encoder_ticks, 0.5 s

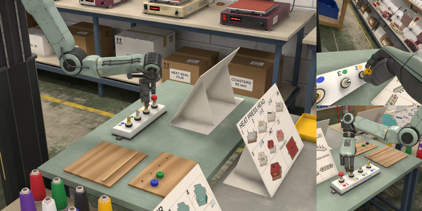R joints -22 19 80 36 -110 -101, 459 266 98, 0 0 -100, -68 73 0, 22, tips 19 37 149, 30 78 150, 8 78 150, -13 48 80. Torso joints 836. Base. Camera 1587 -1248 988, -52 74 -43, 82 57 -2
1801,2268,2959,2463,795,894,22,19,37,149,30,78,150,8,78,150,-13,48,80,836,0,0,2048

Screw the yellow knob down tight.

1826,2134,3143,2453,999,1256,4,21,50,146,29,68,148,8,69,148,-13,48,73,836,0,0,2048
